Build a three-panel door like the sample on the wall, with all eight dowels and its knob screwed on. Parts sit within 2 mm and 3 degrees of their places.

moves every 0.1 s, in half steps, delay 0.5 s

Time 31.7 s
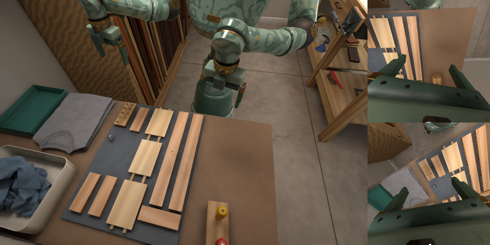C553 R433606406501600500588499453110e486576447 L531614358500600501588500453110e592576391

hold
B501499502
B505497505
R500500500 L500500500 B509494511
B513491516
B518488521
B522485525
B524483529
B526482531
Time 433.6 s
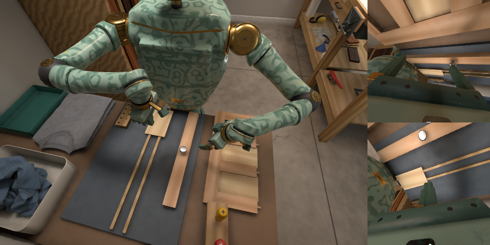C553 R462637352500600510467509406000e391588371 L520662354463580547426505432110e601628359

R433472503 L397506560493560504500e338500481
R466484502 L404524558487562499500e336496500
R488494501 L416538554485560497500
L441548538489542498500
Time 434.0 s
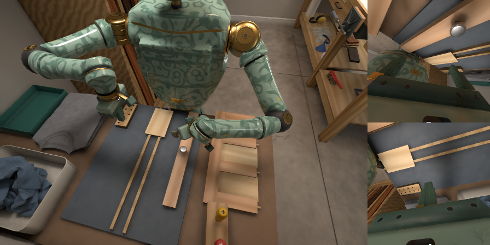C553 R437630352499600501477501403000e373587389 L495659365477576561406500465110e573633346

L466548520494520499500
L487534507
hold
hold
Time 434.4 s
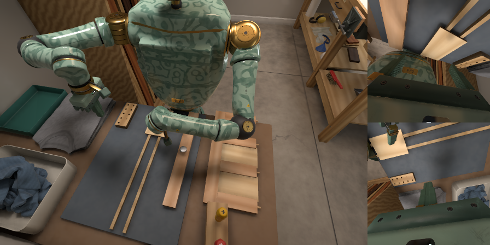C553 R425625352500600500479500402000e369586396 L474663377504579561400498509110e539632344

L500500502
hold
hold
hold
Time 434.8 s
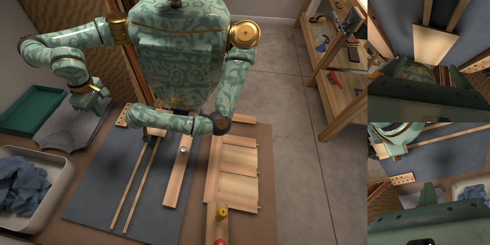C553 R425625352499600500479500402000e369586396 L467670381514582556403500524110e532634348

L500514500
L500528500
L500536500
L500538500498500498500
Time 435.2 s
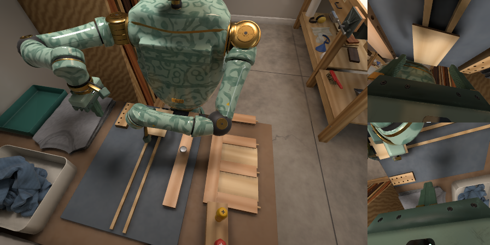C553 R425625352499600500479500402000e369586396 L467670381513582556403499523110e532634348

L500536500
L500530502
L500518500
hold
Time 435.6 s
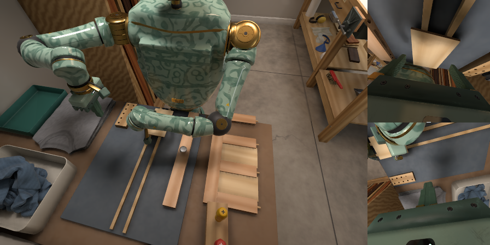C553 R425625352499600500479500402000e369586396 L467675381513582556403499523110e532637350

hold
L500500502500500500460
L500500502500500500460
L500500502500500500460
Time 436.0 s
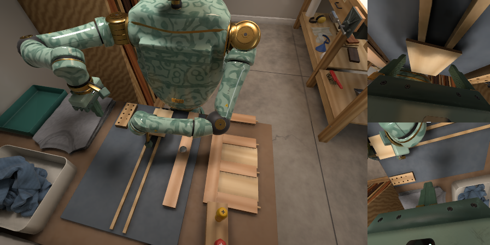C553 R425625352499600500479500402000e369586396 L467682381514582556403500523110e532640353

L500498500500500500490
L500498500500500500490
L500498500500500500490
hold
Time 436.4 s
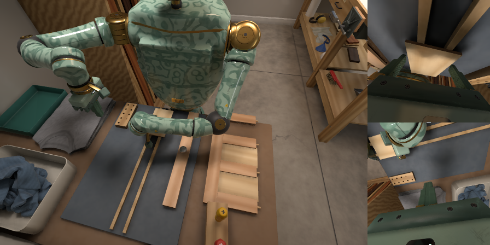C553 R425625352499600500479500402000e369586396 L467682381514582556403500523098e532640353

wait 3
L500482500
L498466492e499486488
L494472466498500502500
L490492437497502503500
L486510411497502503500
L484518401495500505500
L489518423
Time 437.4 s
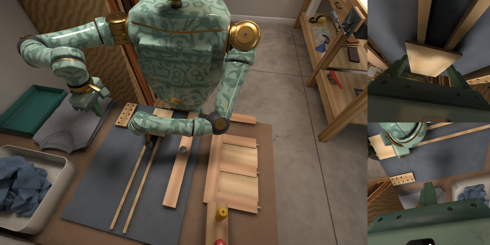C553 R425625352499600500479500402000e369586396 L467679381514582555403500523098e531638351

L497510460
L508494510500500498500
L520476551502500498500
L529460565503500497500
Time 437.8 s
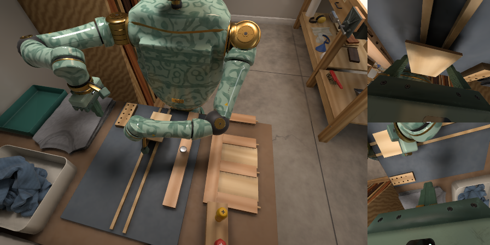C553 R425625352499600500479500402000e369586396 L464679367513583554403499524098e528634349

L536450562507500494500
L534450531e528484479
L527458500
L516476490
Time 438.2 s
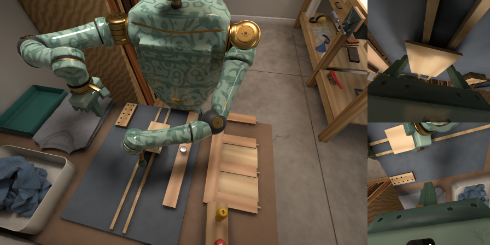C553 R425625352499600500479500402000e369586396 L464679362512584553403499524098e530634348

L507490494
hold
hold
B500500501
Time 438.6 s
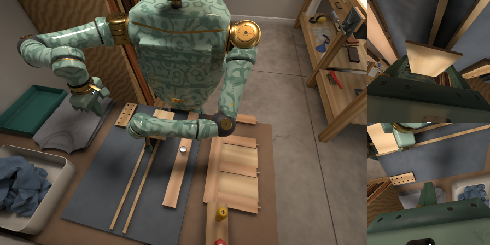C553 R425625352500600500479500402000e369586396 L471670371513582555403500523098e536631344

B496504510
B488510526
L505498503 B480516544
B474520557
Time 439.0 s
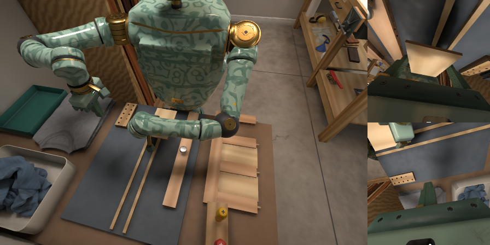C553 R425625352499600500479500402000e369586396 L472668369514582555403500524098e537630343

B471522564
B471522564
B475520557
B481515544
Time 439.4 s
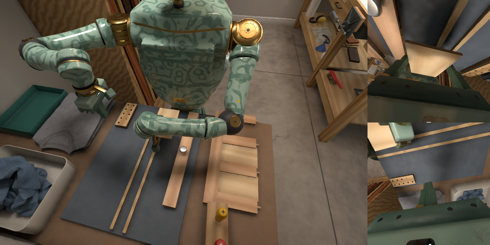C553 R435626351500600500486500401000e377586390 L482668371510582556401501517098e548630350

B488510527
hold
hold
R498500500
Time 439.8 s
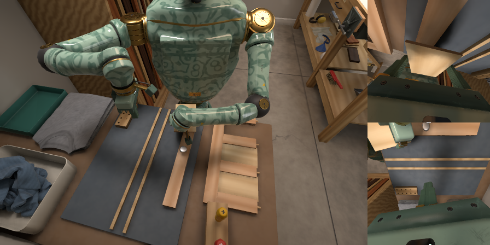C553 R464625351499600500504500400000e399586379 L505668379500582557400500499098e574630369

hold
hold
hold
hold
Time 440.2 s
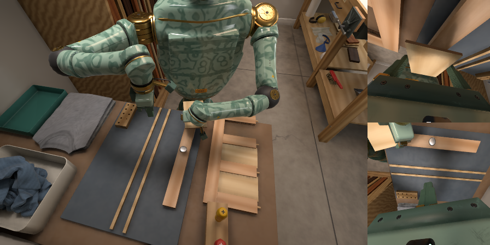C553 R471625351499600500508500400000e405586376 L511668382497582557400500494098e580630375

L513478491496492494500
L529458482491484485500
L560444476484478477500
R502498502 L588444477482472473500
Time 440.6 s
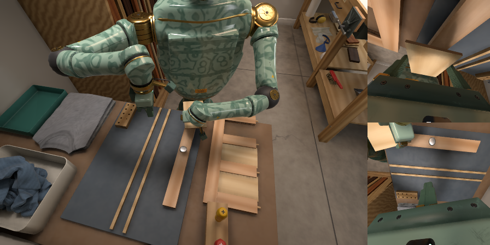C553 R471625351499600500508500400000e405586377 L511668382497582557400500494098e580630375

R508488503498508502500 L606448478482468473500
R520482505496516506500 L616454483484468475500e600434503
R543500509493530510500 L619460485484468479500
R565526513491544513500 L621464487485468481500
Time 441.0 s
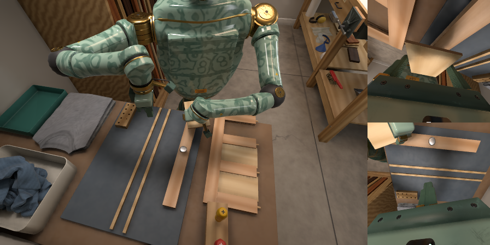C553 R471625351499600500508500400000e405586377 L517661378500586551402509484098e586622371

R581548516489552513500 L621468487485468483500
R587562519487556509500 L621472489485468485500
R591570523486560505500 L623476491485466487500e595466565
R593570523486562501500 L623482493485466487500e592476577
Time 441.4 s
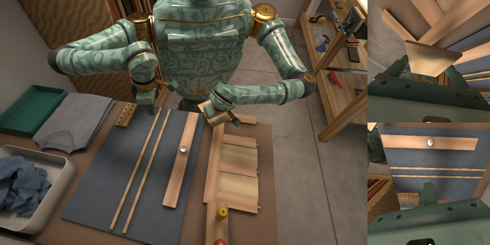C553 R475624352496600498496498400000e409582373 L540652374504592540411522460098e607608372

R595570523488564495500 L623488493485464491500
R596570525491568491500 L623496493484460493500
R598570527491574487500 L623510495484456497500
R598570527493578485500 L617526497482454501500
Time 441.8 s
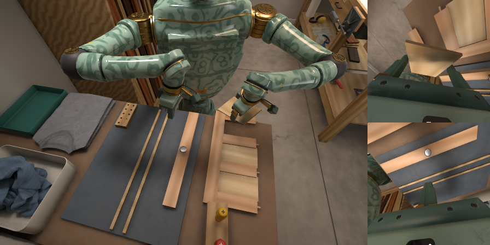C553 R493636356486599493458488410000e428580362 L566646372506595530426525437098e629598383

R596574529497580484500 L601550496479452506500
R592578527499582482500 L581572494479454510500
R578584524501578482500 L555590492483462513500
R565588519501570482500 L531596492485472511500
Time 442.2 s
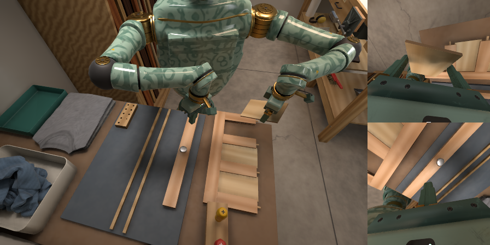C553 R513651361486599493420485442000e449584356 L591645370503598521449519416098e646596403

R541580513501548488500 L517586493491484507500
R520560505501526492500 L508562495496494502500
R506532502 L502534498
R500512500 L498512500
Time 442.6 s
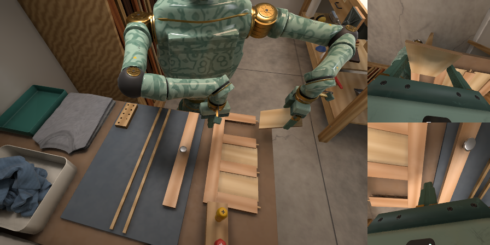C553 R532668367494600498400494496000e465594356 L608660369491599507478505403098e654599424

hold
hold
hold
R500502502
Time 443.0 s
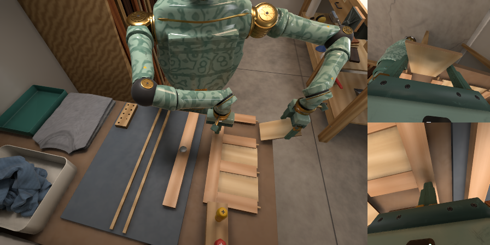C553 R538681368500600500402500520000e469604358 L611674368488599502485501401098e654602426

R500506502
R500510500
R500510500
R498508502
R498508502
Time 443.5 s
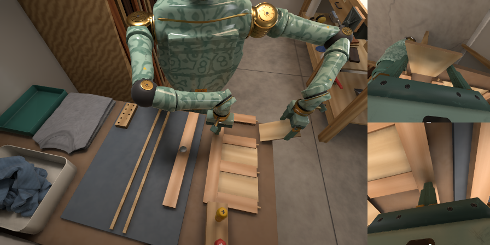C553 R538681368500600500402500520000e469604358 L611674368489599502485500401098e654602426

hold
hold
L486496503498500494500
R500508500 L471494506499498488500
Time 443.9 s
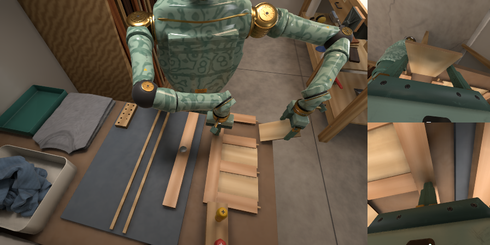C553 R538683368500600500402500520000e469606358 L611674368489599502485501401098e654602426

L474494504499498490500
L484498503
L496500504500502500500
L498500506
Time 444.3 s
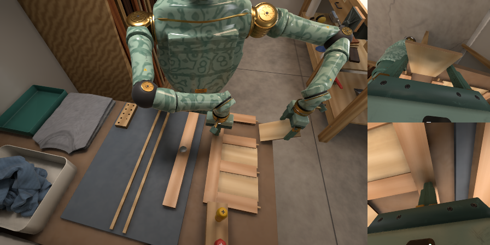C553 R538683368500600500402500520000e469606358 L610674368490599502485500401098e654602426

L496498502500506500500
L494498496500510500500
hold
hold
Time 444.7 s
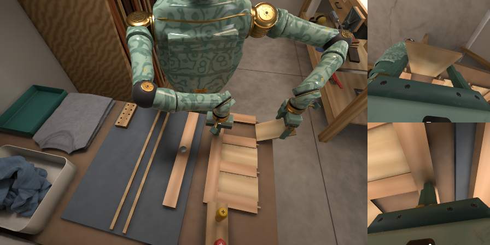C553 R538683368500600500402500520000e469606358 L606673369495600501485500401098e653603423

hold
hold
L500500500502502502500
L502500500504502506500
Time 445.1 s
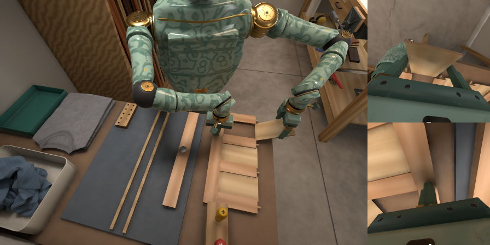C553 R538683368500600500402500520000e469606358 L605673369495600501481500402098e653604423

L504506498505500514500
L508514499506500525500
L510520499506502531500
L510524499506502531500
L506526500506500531500
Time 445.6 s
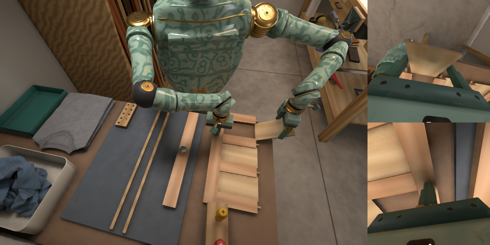C553 R538683368500600500402500520000e469606358 L605673368493600502481500402098e653604423

L502528500506500533500
L498528500506500531500
L494528502506502527500
L492526501504502524500
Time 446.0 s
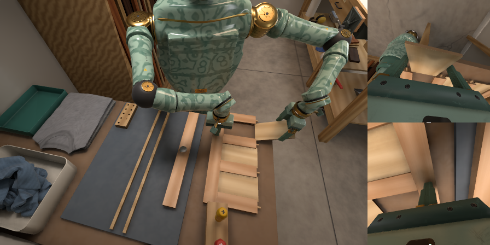C553 R538683368500600500402500520000e469606358 L607677368473596506481501402098e654604426

L492522503503500518500
L496512502501500510500
hold
L500500500
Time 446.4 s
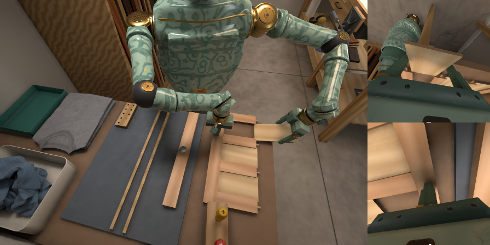C553 R538683368500600500402500520000e469606358 L607682368455589510481501402098e653606426

hold
L496500502
L484500505
L467500508
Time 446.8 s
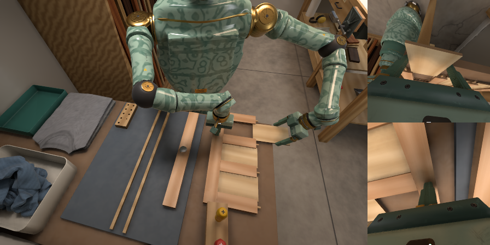C553 R538683368500600500402500520000e469606358 L606686368445582512480501402098e652609425

L457500509
L453498511
L453498511
L453498511
L457498509
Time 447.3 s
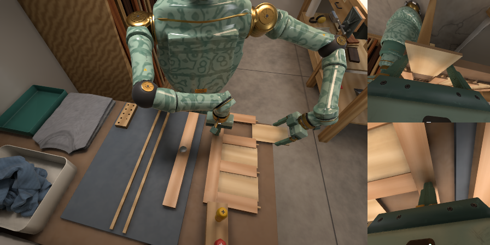C553 R538683368500600500402500520000e469606358 L603686369445583511481501402098e652610425

L461498509500500502512
L475498506
hold
hold
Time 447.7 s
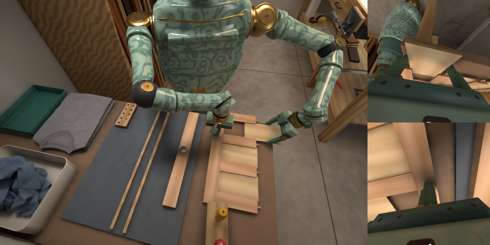C553 R538683368500600500402500520000e469606358 L594686371445583512481501402098e652611424

hold
hold
hold
hold
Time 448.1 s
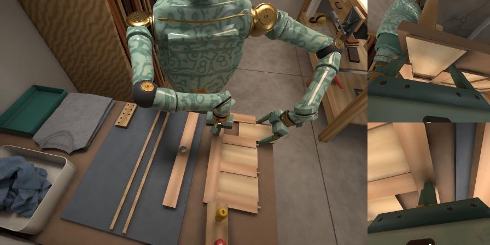C553 R538683368500600500402500520000e469606358 L587686372445583512481501402110e651612423

L523502494495500482500
L547504487493502461500
L565504485490502449500
L573504483488500443500
L569502485488500447500e503486492
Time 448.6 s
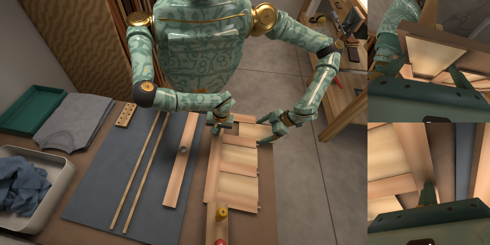C553 R538683368500600500402500520000e469606358 L587686372445582512481501402110e651612423

L557500488489500455500e501490490
L533500492494500473500
R498510502 L512500497499500490460
L502500500500500498460
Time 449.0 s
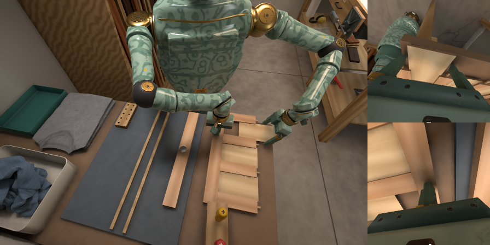C553 R538683368500600500402500520000e469606358 L598687370469595507480501402110e652609423

R498508502 L500500500500500500460
L500500500500500500470
hold
hold
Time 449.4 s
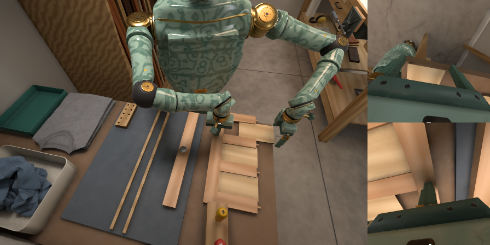C553 R538683368500600500402500520000e469606358 L607687368494600501480500402110e652608421

hold
hold
L480500504
L459500509
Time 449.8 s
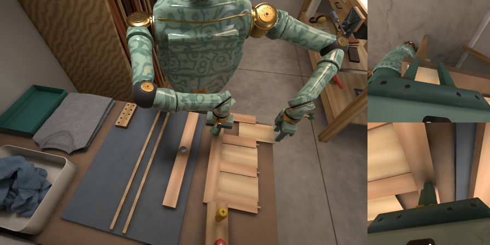C553 R538683368500600500402500520000e469606358 L607687368495600501480500402040e652608421

L447500512
L443500514
L447500512
L453500511
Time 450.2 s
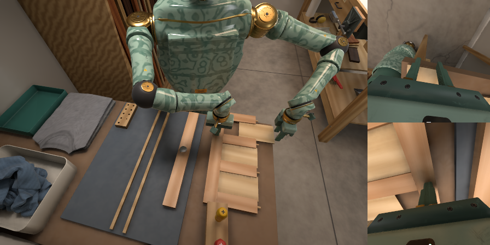C553 R538683368500600500402500520000e469606358 L606687368495600501480500402040e651608421

L471500506
L490500501
hold
hold
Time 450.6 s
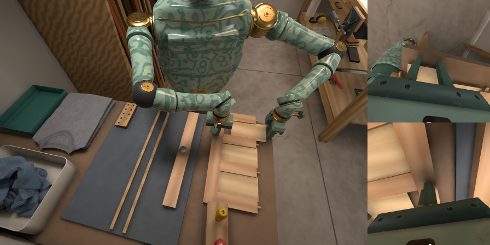C553 R538683368501600500402501520000e469606358 L595687370495600501480500402040e649612416

hold
hold
L496498502
L492500501
L490500501
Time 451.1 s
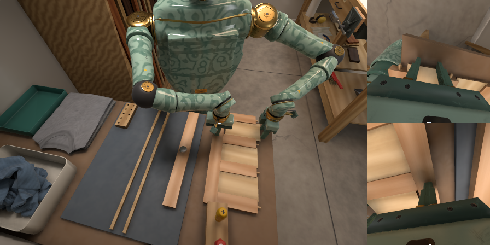C553 R538683368500600500402501520000e469606358 L591687371495600501480500402040e648613415

L490500503
L490498503
L492500503
L492500501
L490500501
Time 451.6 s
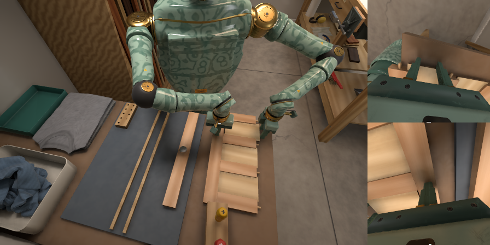C553 R538683368501600500402501520000e469606358 L590687371495600501480500402040e648614414

L490500501
L490500503
L488498503
L500498500
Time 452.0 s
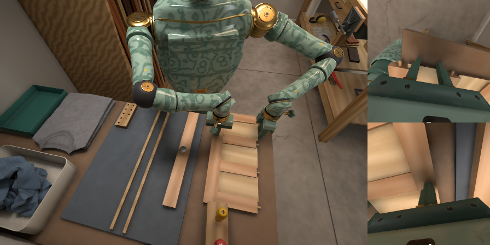C553 R538683368500600500402501520000e469606358 L588687372495600501480500402040e647614413

hold
hold
L500500502500500500500
hold
